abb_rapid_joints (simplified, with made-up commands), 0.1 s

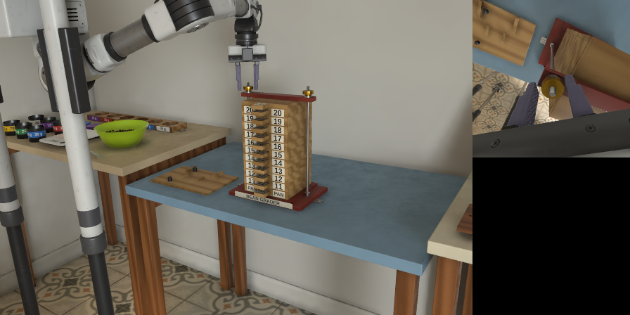R joints 82 112 -89 97 113 -89 163, 676 -259 327, -1 0 -100, 54 -84 -1, 38. Torso joints 673. Base. Camera -507 -945 535, 81 50 -30, 52 -85 -4
MoveAbsJ [81.6,112.4,-89.3,97.4,112.6,-88.6,162.9], v10, fine, tool0;
g_MoveTo 37.9;
Set_torso [672.9];
Set_base [0.0,0.0,0.0];

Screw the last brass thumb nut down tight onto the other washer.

MoveAbsJ [81.6,112.1,-89.1,97.3,112.3,-88.9,160.9], v20, fine, tool0;
Set_base [0.0,-0.2,0.0];
